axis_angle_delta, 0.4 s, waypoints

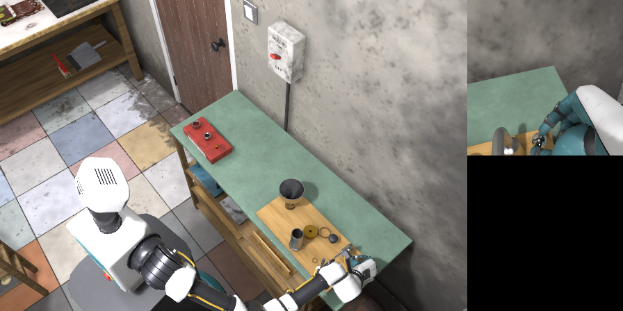R 553 -574 62, 44 50 -75, 75 -66 0, 6, tips 15 32 125, 16 63 125, 6 43 69, -10 41 61, -21 40 55. Base. Camera -98 -664 1496, 41 43 -81, 65 -75 -7

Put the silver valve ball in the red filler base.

position: 0.0 0.0 9.1; rotation: 0.99 -0.01 0.13 0.4; gripper: 0.0; thumb: 0.0 0.5 -0.1; index: 0.0 -0.5 -0.1; middle: 0.0 0.0 -0.1; ring: 0.0 0.1 -0.1; little: 0.0 0.0 0.0
base: 0.0 0.0 0.0
